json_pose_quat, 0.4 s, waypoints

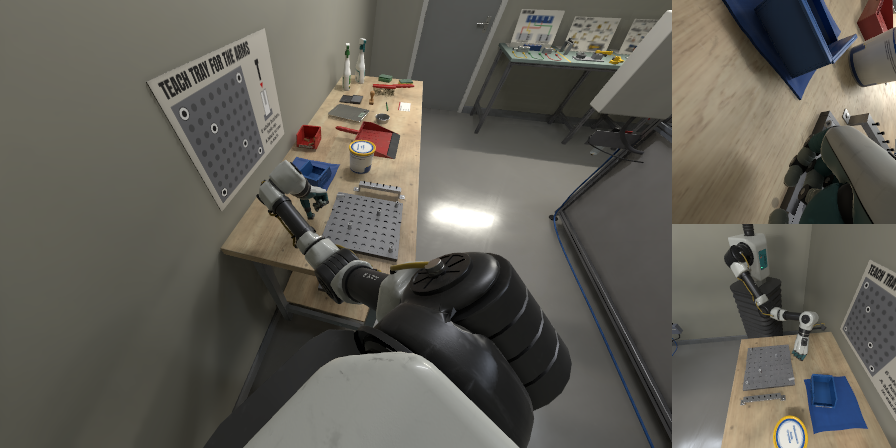R 495 -370 941, -38 2 -93, 48 -85 -21, 11, tips 18 28 107, 18 65 107, 7 43 74, -10 40 66, -22 39 59. Base. Head -43 50. Camera 50 -56 1542, 47 -43 -77, -68 -74 0
{"arm": {"position": [0.495, -0.370, 0.941], "rotation": [0.061, -0.945, -0.264, 0.182], "gripper": 0.011, "thumb": [0.018, 0.028, 0.107], "index": [0.018, 0.065, 0.107], "middle": [0.007, 0.043, 0.074], "ring": [-0.010, 0.040, 0.066], "little": [-0.022, 0.039, 0.059]}, "base": [0.000, 0.000, 0.000], "head": [-0.744, 0.875]}

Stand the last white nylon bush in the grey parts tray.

{"arm": {"position": [0.484, -0.303, 0.936], "rotation": [-0.044, -0.916, -0.185, 0.352], "middle": [0.007, 0.044, 0.073], "little": [-0.021, 0.039, 0.059]}, "base": [0.000, 0.000, 0.001]}
